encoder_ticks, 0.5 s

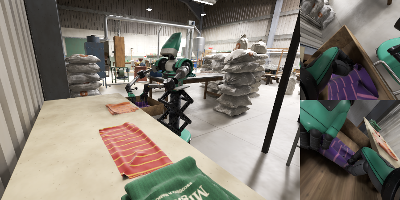R joints 64 45 -81 81 -61 49 101, 491 -98 739, 1 20 -98, 1 98 20, 0, tips 15 37 125, 22 50 125, 5 51 127, -13 47 121, -27 49 109. L joints 70 21 -96 101 65 -52 -8, 344 -94 738, 0 15 -99, 1 99 15, 0, tips 12 -38 124, 22 -49 125, 1 -50 126, -12 -48 122, -27 -49 109. Torso joints 230. Base. Camera 1116 1373 1268, -47 -83 -29, -87 49 1
2777,2557,1127,2967,1353,2603,3200,0,15,37,125,22,50,125,5,51,127,-13,47,121,-27,49,109,2849,2284,960,3199,2786,1451,1957,0,12,-38,124,22,-49,125,1,-50,126,-12,-48,122,-27,-49,109,230,0,0,2048

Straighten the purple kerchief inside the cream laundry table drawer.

2828,2562,1104,3015,1311,2606,3291,0,20,77,103,18,27,114,5,36,119,-13,47,121,-27,49,109,2874,2332,973,3258,2811,1455,1958,0,20,-76,103,19,-27,114,5,-38,119,-12,-47,122,-27,-49,109,232,0,0,2048
